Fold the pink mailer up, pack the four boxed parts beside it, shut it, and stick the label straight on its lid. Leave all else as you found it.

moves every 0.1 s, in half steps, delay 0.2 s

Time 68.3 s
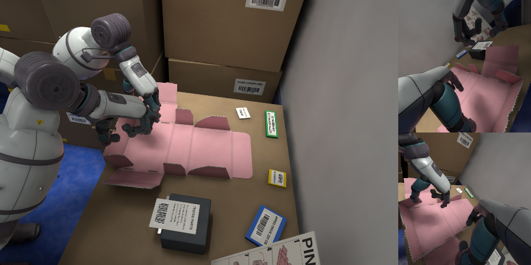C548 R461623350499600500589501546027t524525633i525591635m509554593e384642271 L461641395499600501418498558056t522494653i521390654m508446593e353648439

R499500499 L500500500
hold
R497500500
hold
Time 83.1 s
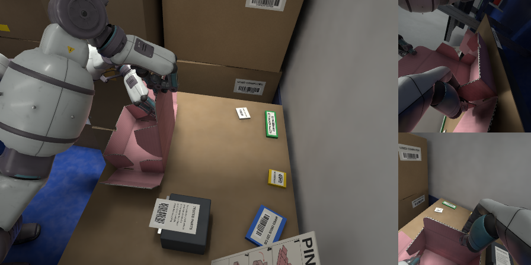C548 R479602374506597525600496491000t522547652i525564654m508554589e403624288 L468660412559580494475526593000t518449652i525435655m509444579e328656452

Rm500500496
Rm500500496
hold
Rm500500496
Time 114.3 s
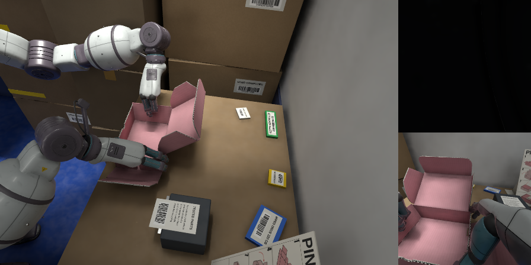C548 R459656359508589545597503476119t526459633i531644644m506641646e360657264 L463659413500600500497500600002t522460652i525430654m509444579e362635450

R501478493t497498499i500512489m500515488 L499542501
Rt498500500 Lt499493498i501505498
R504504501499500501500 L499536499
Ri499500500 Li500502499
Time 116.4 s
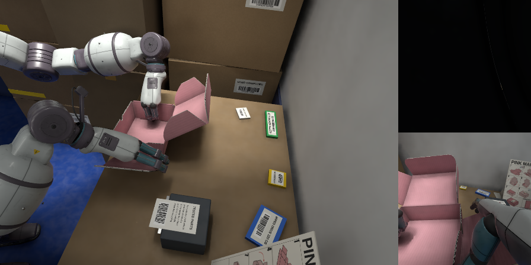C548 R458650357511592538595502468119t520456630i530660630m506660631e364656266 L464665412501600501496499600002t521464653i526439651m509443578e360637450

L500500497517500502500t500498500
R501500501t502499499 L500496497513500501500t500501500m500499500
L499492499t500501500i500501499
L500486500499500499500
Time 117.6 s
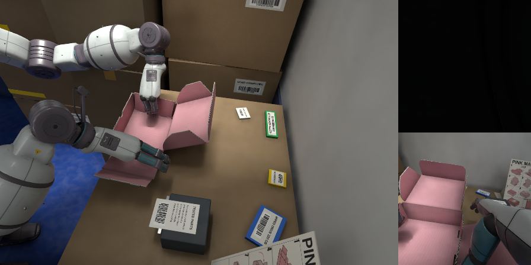C548 R459650357511592538595502468119t522455630i530660630m506660631e364656266 L464657413500600504496496600012t519472654i526438652m509442579e362634451

Lt504484497m500502498
Rt500501500 Lt504483497i500501499
Lt503486497
hold
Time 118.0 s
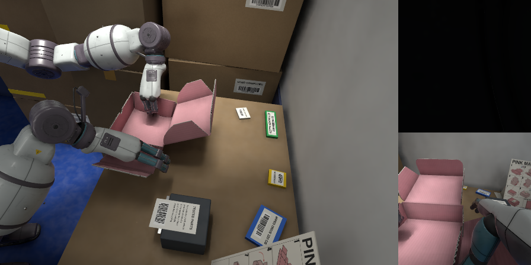C548 R459650357511592538595502468119t521455630i530660630m506660631e364656266 L464657413500600504496496600005t521467654i526439652m509444578e362634451

R500496500499502501500 Lt502489498i499493503m499503514
R496480499496502502500 Lt501487497i499498501m499502512
R492456500493504502500e532484510 L499500499t501484496i501505498m500501505
R489428501486502504500 L498502493501498501500i502511496m500500496
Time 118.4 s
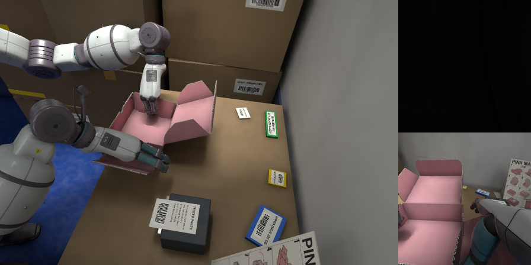C548 R458649357510592537595503468119t521456630i530660630m506660631e365656267 L464657413500600504496496600004t521464653i525433654m508446588e362634451

R489410501482498505500t501499499 L495504485506498500500m500500496
R489408506478488504500t500499499 L492506476508498500500t500491498i501508497m500500496
R489420512475478501500 L490512472513496501500t499493499i501506498m500500496
R490442518476466497500e556450497 L493516472513496501500
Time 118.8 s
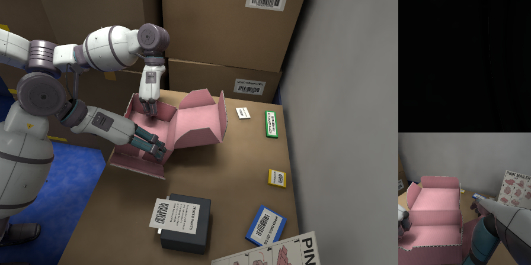C548 R456632357507596527595501470119t521456630i530660630m506660631e378648271 L463658410500600508495492600000t522461653i525436653m508445585e362635450

R488464519481458494500e537460480 L494522473510498501500m500500496
R490478518484456491500e521470471 L498528482507500501500
R490486518487456491500 L499532489504500501500
R491492516490464493500 L501526496m500500498
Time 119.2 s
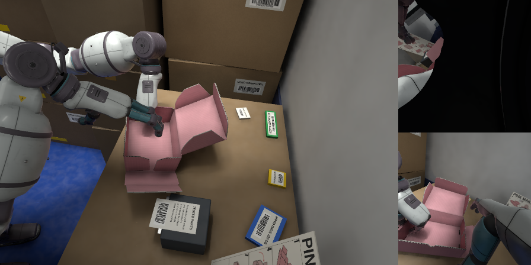C548 R453623360507599513600494497119t521456630i530660630m506660631e386639269 L461662405499599517493483598001t522462653i525436653m509444580e362636448

R492496512494474495500 L499520499
Lt499491498
Lt499489497i501506497
R501502501501500501500 Lt500487497i502508497
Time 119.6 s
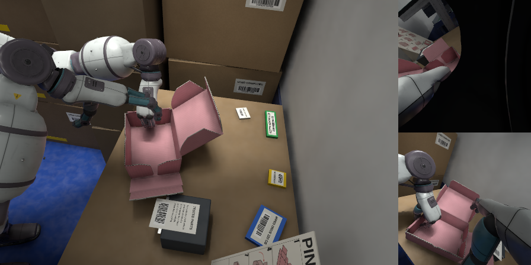C548 R452622362509599508598489517119t521456630i530660630m506660631e388637265 L461665405499598518493482598002t521462654i525437653m509444579e361637447

R501500501 Lt500487496
Ri500500501 Li501508497
Rt500503504i498496506m500489505
Rt502511511i495487513m500450509
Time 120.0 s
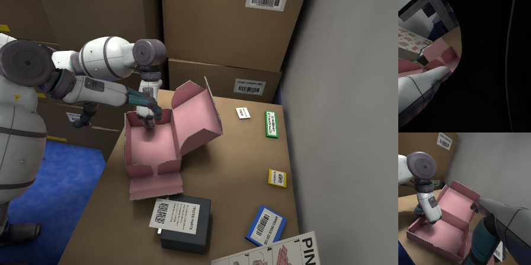C548 R452622362509599509598490517119t521456630i530660630m506660631e387637265 L461665405499598518493482598001t521462653i526437653m509444578e361637447

Rt502520517i493480517m501412487
Rt498525517i495472517m503416461
Rt500519510i497481509m503452457
Rt499511505i499490504
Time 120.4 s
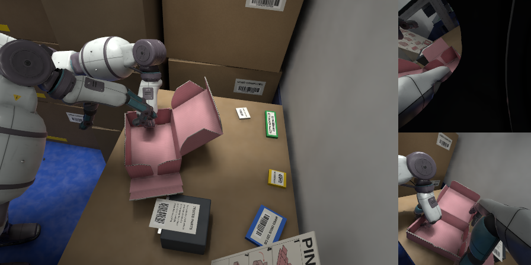C548 R452622362509599509598490517110t522475647i523639649m507571620e387637265 L461665405499598518493482598001t521462653i526437652m509444578e361637447

Rm500496491
Rm500498497
Rm500499498
R500502503t500502501i500498501
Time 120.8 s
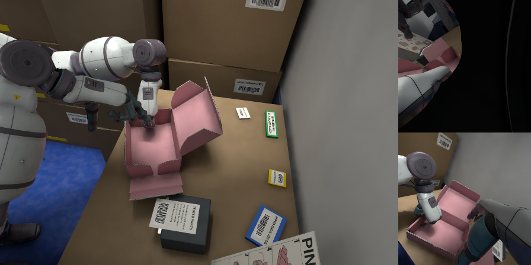C548 R452622362509599509598490517085t521486652i522630653m508554594e387637265 L461665405499598518493482598001t521462653i526437652m509444578e361637447

R491506510500496497500t501505502i500495502
R477514520500494494500t501508502i500492502
R463520532501492490500t500510501i500491501
R454526539501488487500t500510500i500490500
R450530544501486484500t500509499i500490499
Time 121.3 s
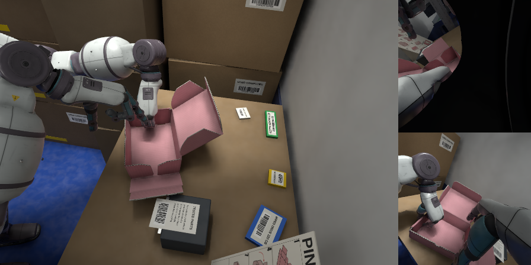C548 R448624365511599509597487520074t522493654i522622655m508554593e385639266 L461665405499598518493482598001t521462653i526437652m509444578e361637447

R451530545502488486500t500509500i500490500
R456530546502488486500t500504500i500496500e477520501
R464532549502488486500t500504500i500496500e482518502 Lt499487497i502509496
R476536554501488487500t500503500e482518508
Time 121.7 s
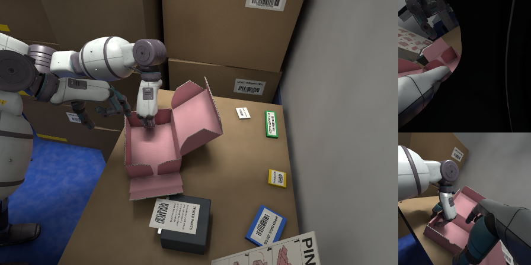C548 R439629374521597512593477528056t522505654i522609655m508554593e380645266 L461665405499598518493482598001t521462653i526437652m509444578e361637447

R488538559502488489500t500499500i500499500e482518517
R498536560504488487500t500506500i500493500m500500499e485516519
R500540559504490487500t499501500i499500500m501500500e485518519
R507542555502492489500t500502500i500498500e487516518
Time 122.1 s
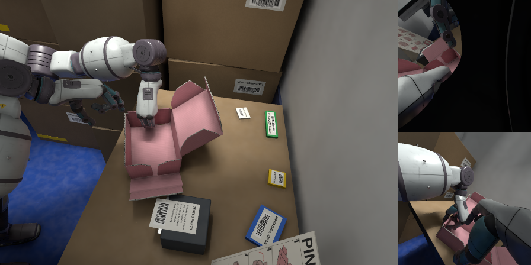C548 R434636386529595514588467536052t522507654i522606655m508554593e377648269 L461665405499598518493482598001t521463653i526437652m509444578e361637447

R514544547502492491500t500499500i500503500e488512513
R517540532503494494500m499500500e490508505
R516530515e493506499
R512516505
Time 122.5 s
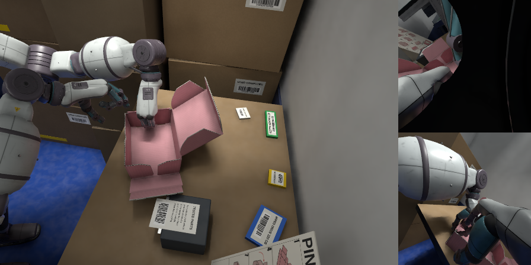C548 R436645397535592517583461541049t522510654i522605655m509554593e375651273 L461665405499598518493482598001t521462653i526437652m509444578e361637447

hold
hold
hold
hold
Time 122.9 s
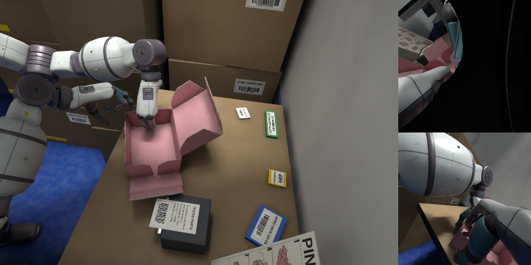C548 R438648398536592518582460541050t522510654i522606655m508554593e374651273 L461665405499598518493482598001t521463653i526437652m509444578e361637447

hold
R499500499
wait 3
R500512506
R500522508
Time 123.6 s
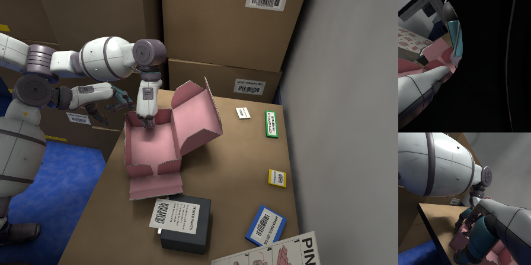C548 R438648398536592518582460541050t522510654i522606655m508554593e374651272 L461665405499598518493482598001t521463653i526437652m509444578e361637447

R499526507
R499522501
R500520500
R501520499
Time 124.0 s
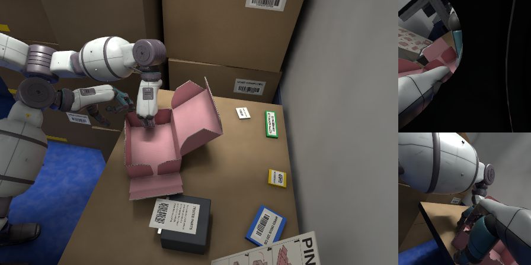C548 R438652399536592518582460541050t522510654i522606655m508554593e372653273 L461665405499598518493482598001t521463653i526437652m509444578e361637447

R503520500
hold
Ri500497501
Ri500496501
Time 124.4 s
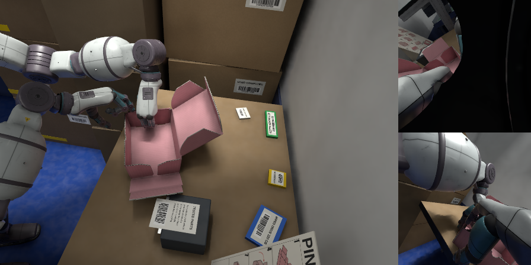C548 R437653399538591519581458540051t522510654i521609654m508554593e371653272 L461665405499598518493482598001t521463653i526437652m509444579e361637447

hold
R501522499i501495501
R498528496
R498532496497500506500i502493501e498500493
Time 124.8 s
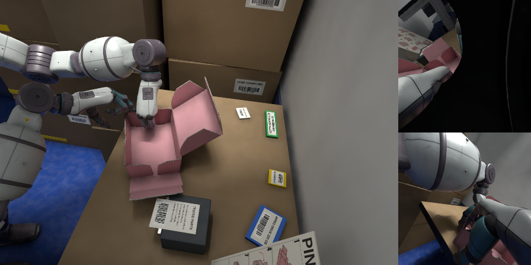C548 R437653399538590519581457540052t522510654i521609655m508554593e370653272 L461665405499598518493482598001t521463653i526437652m509444579e361637447

R501532499
Ri502488501
R504528501i502486501
Ri502484501
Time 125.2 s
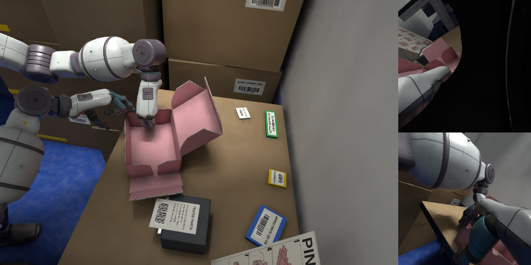C548 R436654399540590520580455540054t522510654i521614654m508554593e369654270 L461665405499598518493482598001t521463653i526437652m508444579e361637447

Ri502483501
Ri502481500
Ri502480500
Ri502479500
Ri503478500
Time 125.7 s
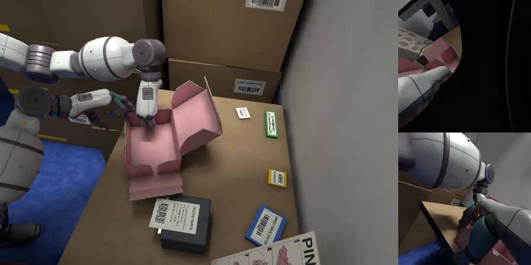C548 R436654399540589520580455540054t522510654i521613654m508554593e369654270 L461665405499598518493482598002t521463653i526437652m508444579e361637447

Ri503477500 Lt499489497i501508497
Ri503476500 Lt499491498i500505498
R501528499i503475500 Lt499492498i500504499
Ri503474500 Lt500493498i501503499
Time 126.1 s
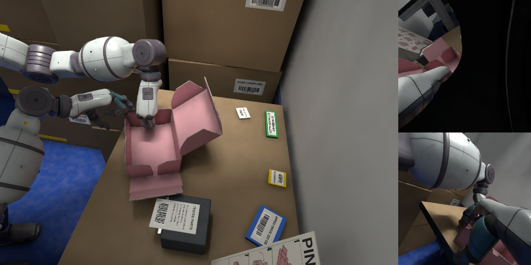C548 R437654399540589520580455540053t522510654i521612654m508554593e369654270 L461665405499598518493482598002t521463653i526437652m508444579e361637447

Ri503473500 Li500502499
Ri503472500 Lt500494499
Ri503471500 Li500501500
R500530500i503470499 L501506501t500494499
